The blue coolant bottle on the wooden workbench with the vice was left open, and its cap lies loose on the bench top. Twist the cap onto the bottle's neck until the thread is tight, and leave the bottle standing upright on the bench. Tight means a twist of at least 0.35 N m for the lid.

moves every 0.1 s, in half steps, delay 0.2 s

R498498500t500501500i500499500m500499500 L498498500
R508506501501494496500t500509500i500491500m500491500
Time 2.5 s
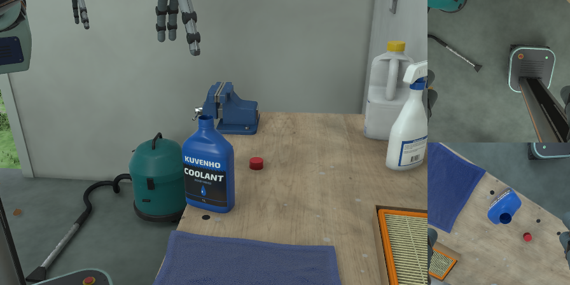C525 R480536437500600500459500591126t500425646i512574647m488574647e417504397 L380552622500600500541500409126t500575645i512426647m488426647e304479639

R524518500506486491500t500512500i500488500m500488500
R548536510509474484500t500511500i500489500m500489500 L498500498
R574554517510462478500t500508499i500490499m500490499
R575556519508462476500t500507500i500489500m500489500e531574515
R557544522507470481500t500506500i500489500m500489500 L496498501
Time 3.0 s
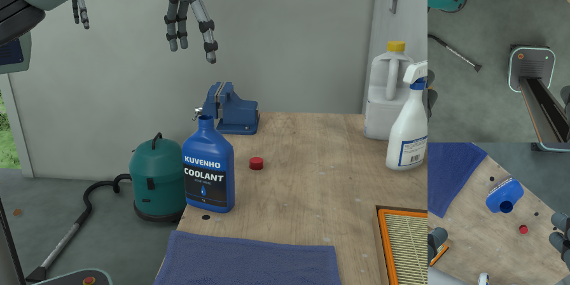C525 R488542439508599506446500584107t500437646i512561647m488561647e420514398 L380552622500600500541500409126t500575645i512426647m488426647e304478638

R547536526505474483500t500506500i500489500m500489500
R548536528501474484500t500507500i500496500m500496500
R556546541501468484500t500508500i500496500m500496500
R565558555499462482500t500508500i500497500m500497500
R567566567497460482500t500501500i500495500m500495500
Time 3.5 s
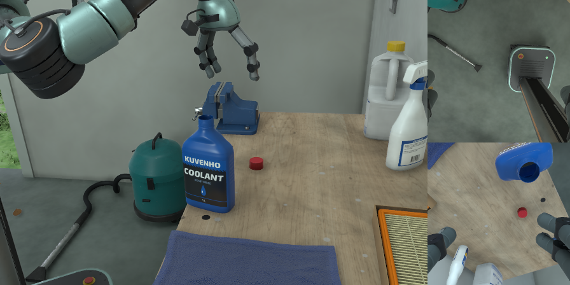C525 R505554446522596515424507565084t500447646i512548647m488548647e429535404 L380552622500600500541500409126t500575645i512426647m488426647e304479638

R560564573494460487500t500513500i500485499m500485499
R549566579490458490500t500502500i500499500m500499500
R542570586489456494500t500511499i500493499m500493499
R531572584487456498500t500497499i500507500m500507500
R524580585486454502500
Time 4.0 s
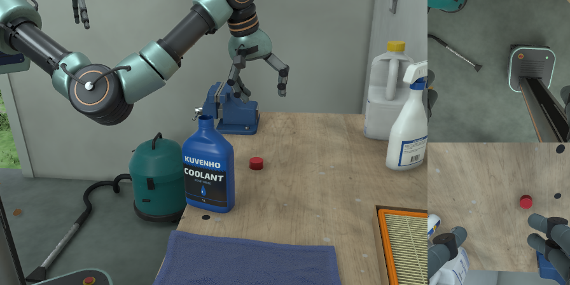C525 R522573465526595520407519531065t500457646i512539647m488539647e442558429 L380552622500600500541500409126t500575645i512426647m488426647e304478638

R512586579483454507500
R500590569482452511500t500497500
R490598557482452515500
R483598542485456517500
R480578524489466516500
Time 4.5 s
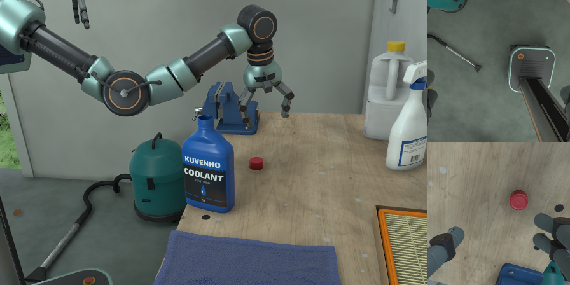C525 R526597486510598515402512485073t500454645i512545646m488545646e448567458 L380552622500600500541500409126t500575645i512426647m488426647e304479638

R481552509492478512500
R488526502495488505500
R496506499
hold
hold
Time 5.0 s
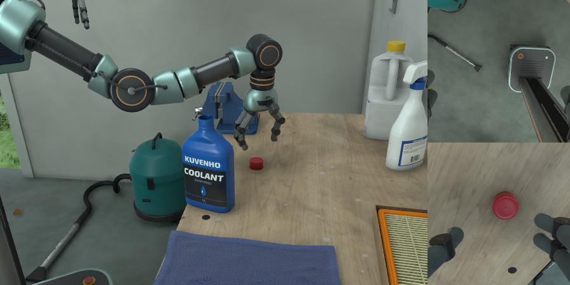C525 R522613491496600507408499462073t500454645i512545646m488545646e448568469 L380552622500600500541500409126t500575645i512426647m488426647e304479638

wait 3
R497496496
hold
hold
R498500498t500501500i500499500m500499500
R495510495t500506500i500495500m500495500
R492522491
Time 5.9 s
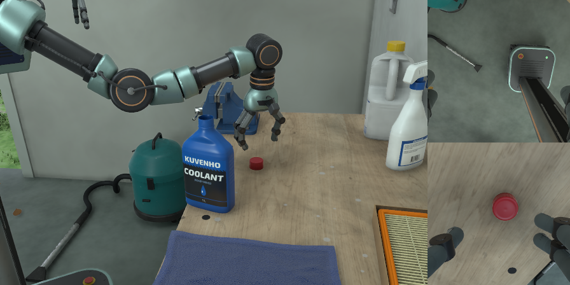C525 R522612491497600507407499462073t500454645i512545646m488545646e448568469 L380552622500600500541500409126t500575645i512426647m488426647e304479638

R490534488i500495500m500495500
R492540487t500505500i500495500m500495500
R494540491t500505500i500495500m500495500
R495534497t500505500i500495500m500495500
R496526499t500505500i500495500m500495500
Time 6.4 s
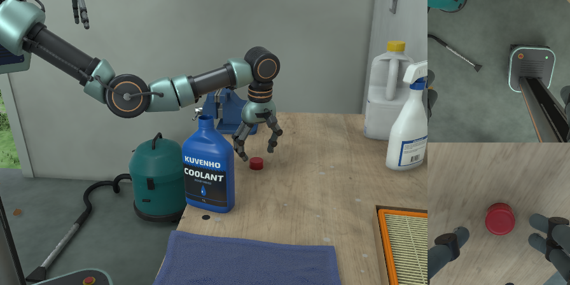C525 R521620489496600507407499462060t500461645i512539646m488539646e446571467 L380552622500600500541500409126t500575645i512426647m488426647e304479638

R498516498t500505500i500495500m500495500
R498506498t500505500i500495500m500495500
Rt500505500i500495500m500495500
Rt500505500i500495500m500495500
Rt500505500i500495500m500495500
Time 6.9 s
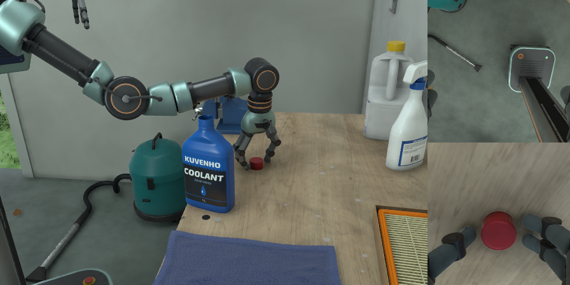C525 R520626488496600507407499462046t500468645i512532647m488532647e445572467 L380552622500600500541500409126t500575645i512426647m488426647e304479638

Rt500505500i500495500m500495500
Rt500505500i500495500m500495500
Rt500505500i500495500m500495500
Rt500502500i500495500m500495500
Rt500505499i500496499m500496499
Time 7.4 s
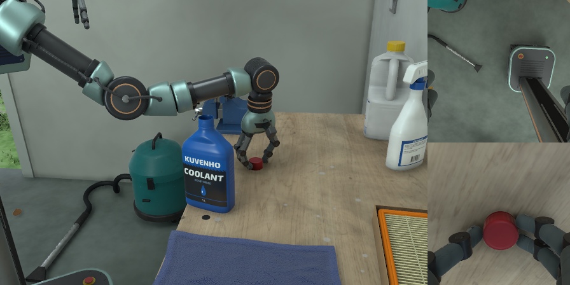C525 R520626488497600507407499462034t500475645i512526647m488526647e445572467 L380552622500600500541500409126t500575645i512426647m488426647e304479638

Rt500519493i500486496m500486496
Rt500531485i500478491m500477491
R498490498t500534482i500474489m500474489e502488502 L498488498e502490502
R498472498t500533483i500473489m500472489e502472502 L496472499e502474502
R498456498t500532484e502458502 L496458499e502456498
R498450498e502454502 L496452499e503448495
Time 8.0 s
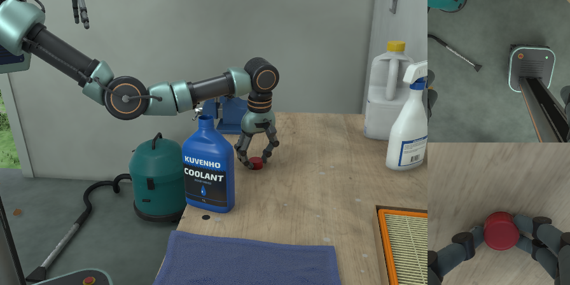C525 R520625488496600507407499462028t500478644i512523646m488524646e445572467 L380551622500600500541500409126t500575645i512426647m488426647e304478638

R498454498e502456502 L498456498e504452497
R498464498e502458502 L498464498e503464504
R498480500e500474502 L498480500e503478504
hold
hold
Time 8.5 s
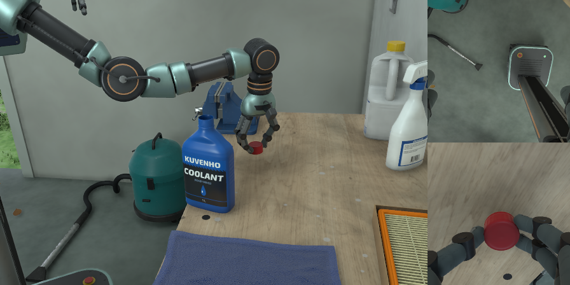C525 R520613488497600507407500462027t500479644i512523646m488523646e445560467 L380540622500600500541500409126t500575645i512426647m488426647e303467638

hold
hold
R499482494502486498500
R500464488504468497500
R501450473503448493500
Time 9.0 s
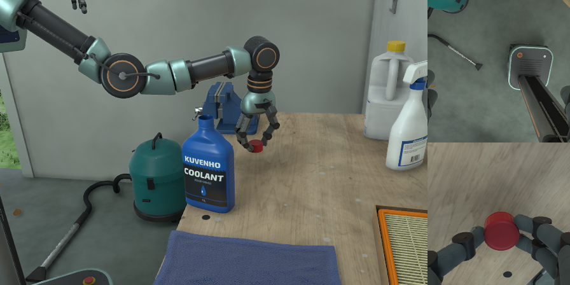C525 R520613489497600507408500461027t500479644i512523646m488523646e444560467 L380539622500600500541500409126t500575645i512426647m488426647e304466639

R502442457504434489500
R500442443504426489500
R497446438504424489500
R493450438502424487500
R490450435499422486500
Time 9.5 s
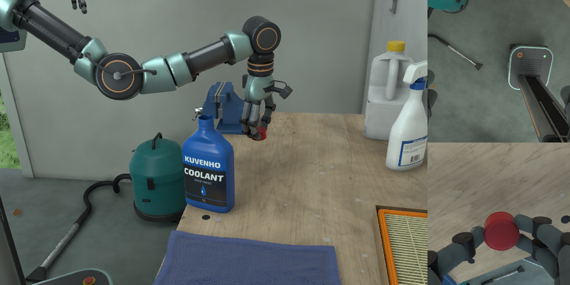C525 R521599478500600509443508418027t500479644i512523646m488523646e445558459 L380539622500600500541500409126t500575645i512426647m488426647e304466639

R487452437498426486500
R483450438498424486500
R477448441496422487500
R471446442494422487500
R466446447492424489500
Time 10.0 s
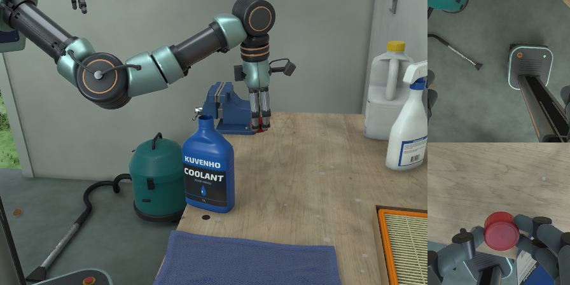C525 R518586462506599510512509401027t500479644i512523646m488523646e442555441 L380539622500600500541500409126t500575645i512426647m488426647e304466639

R463446454490426492500
R456446459489424494500
R449446465487424496500
R444448472486424499500
R442452480486428501500
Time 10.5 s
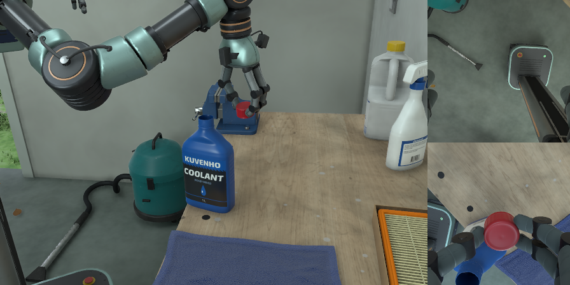C525 R508572449509599506575498434027t500479644i512523646m488523646e436547422 L380539622500600500541500409126t500575645i512426647m488426647e304466638

R439458487487430504500
R439462491487432508500
R450472495489446508500
R465482498493464507500
R482492499497482505500
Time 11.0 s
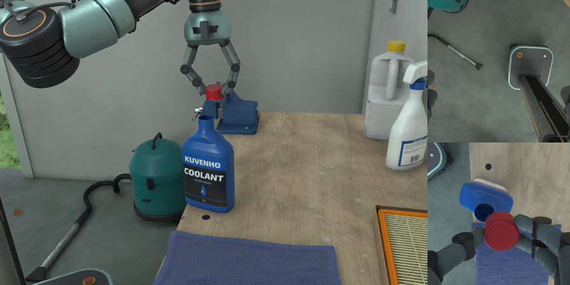C525 R493560444504600498600495495027t500479644i512523646m488523646e428531406 L380539622500600500541500409126t500575645i512426647m488426647e304466638

hold
hold
R496498499
hold
Rt500531485m500472488
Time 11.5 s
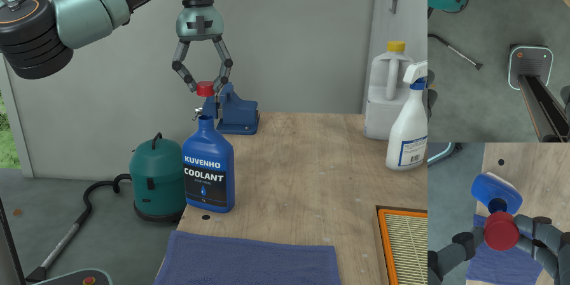C525 R490559444502600496600498507027t500479644i512523646m488523646e427526404 L380539622500600500541500409126t500575645i512426647m488426647e304466638

R498498498
hold
R496504501498500498500
R495518505495500497500
R495530507495500497500
R495536507495500497500
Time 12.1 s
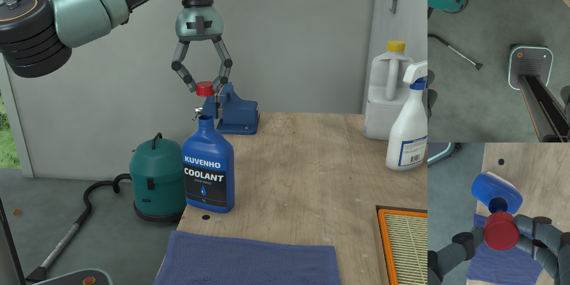C525 R490560444502600495600498506027t500479644i512523646m488523646e427526403 L380539622500600500541500409126t500575645i512426647m488426647e304466638

R495538505
R496534501
R496524499500500498500
hold
hold
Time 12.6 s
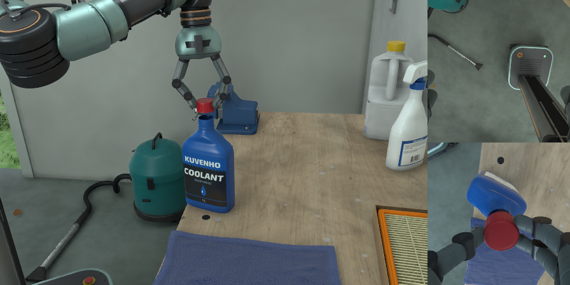C525 R489569446504600492600496507027t500479644i512523646m488523646e425530404 L380539622500600500541500409126t500575645i512426647m488426647e304466638

R498498500
hold
hold
hold
hold
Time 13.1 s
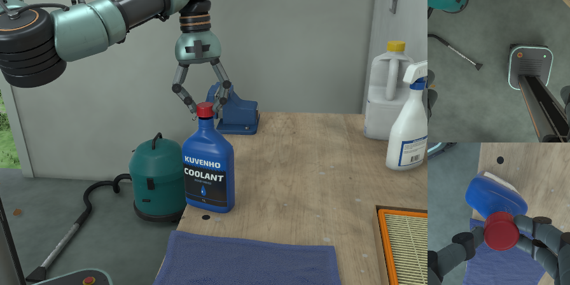C525 R489571446505600492600495507027t500479644i512523646m488523646e425530403 L380539622500600500541500409126t500575645i512426647m488426647e304466638

R496498499
hold
R496498501
hold
hold
hold
